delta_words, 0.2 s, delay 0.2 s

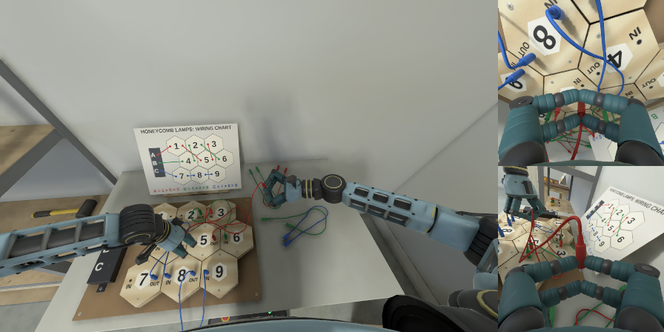R 48 487 329, -92 33 22, 13 -27 95, 5, tips 19 -10 108, 19 11 108, -19 5 107, -19 -5 107. L -212 573 186, 15 97 16, -77 1 64, 0, tips 19 3 110, 19 -7 110, -19 -8 108, -19 9 108. Base. Head -5 48. Camera 671, 0 74 67, 100 0 0

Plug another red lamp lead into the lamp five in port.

R right 1 away 1 close 5t500507495i500488491m500491492r500509492 L down 11 away 2 tipaway 0t500494496i500510493m500506496r500494496 B500500500
